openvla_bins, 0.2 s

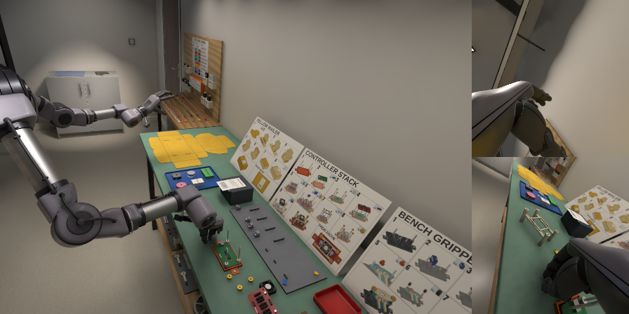R -107 294 997, -8 89 44, 23 -42 88, 6, tips 15 35 124, 21 56 126, 5 57 125, -11 40 66, -27 38 59. L -373 -291 1523, 60 -9 80, -41 82 40, 96, tips 15 12 123, 26 -105 124, 5 -106 125, -16 -106 122, -40 -102 103. Base. Camera 727, 7 -89 -44

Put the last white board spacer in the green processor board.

128 124 126 128 128 128 0 128 126 128 129 129 128 128 129 128 128 128 128 128 128 128 128 128 128 128 128 128 255 128 128 128 128 128 128 128 128 128 128 128 128 128 128 128 128 128 128
